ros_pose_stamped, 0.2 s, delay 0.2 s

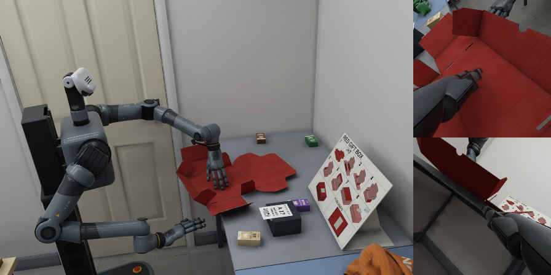R 364 -264 680, 59 11 -80, 80 7 60, 27, tips 58 103 74, 33 140 101, 6 153 101, -22 144 97. L 590 -15 809, 5 38 -93, 8 92 38, 30, tips 58 -103 74, 33 -142 97, 6 -157 95, -22 -144 97. Base. Camera 74 -1518 1770, 28 86 -43, 93 -35 -8
right_pose: {position: {x: 0.3641, y: -0.2638, z: 0.6800}, orientation: {x: 0.632, y: 0.707, z: 0.252, w: 0.195}}
right_gripper: {position: 0.0265}
right_thumb: {thumb_x: 0.0579, thumb_y: 0.1032, thumb_z: 0.0742}
right_index: {index_x: 0.0329, index_y: 0.1395, index_z: 0.1006}
right_middle: {middle_x: 0.0056, middle_y: 0.1529, middle_z: 0.1014}
right_ring: {ring_x: -0.0219, ring_y: 0.1441, ring_z: 0.0968}
left_pose: {position: {x: 0.5898, y: -0.0146, z: 0.8087}, orientation: {x: 0.042, y: 0.980, z: 0.193, w: 0.016}}
left_gripper: {position: 0.0302}
left_thumb: {thumb_x: 0.0576, thumb_y: -0.1031, thumb_z: 0.0738}
left_index: {index_x: 0.0333, index_y: -0.1424, index_z: 0.0966}
left_middle: {middle_x: 0.0056, middle_y: -0.1573, middle_z: 0.0951}
left_ring: {ring_x: -0.0219, ring_y: -0.1442, ring_z: 0.0969}
base: {forward: 0.0000, left: 0.0000, turn_left: 0.000}

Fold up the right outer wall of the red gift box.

right_pose: {position: {x: 0.3642, y: -0.2667, z: 0.6790}, orientation: {x: 0.633, y: 0.707, z: 0.251, w: 0.193}}
right_gripper: {position: 0.0266}
right_thumb: {thumb_x: 0.0578, thumb_y: 0.1030, thumb_z: 0.0741}
right_index: {index_x: 0.0329, index_y: 0.1422, index_z: 0.0970}
right_middle: {middle_x: 0.0056, middle_y: 0.1527, middle_z: 0.1018}
right_ring: {ring_x: -0.0217, ring_y: 0.1436, ring_z: 0.0973}
left_pose: {position: {x: 0.5889, y: -0.0139, z: 0.8009}, orientation: {x: 0.041, y: 0.975, z: 0.220, w: 0.010}}
left_gripper: {position: 0.0258}
left_thumb: {thumb_x: 0.0575, thumb_y: -0.1031, thumb_z: 0.0738}
left_index: {index_x: 0.0336, index_y: -0.1429, index_z: 0.0965}
left_middle: {middle_x: 0.0056, middle_y: -0.1479, middle_z: 0.1071}
left_ring: {ring_x: -0.0222, ring_y: -0.1437, ring_z: 0.0976}
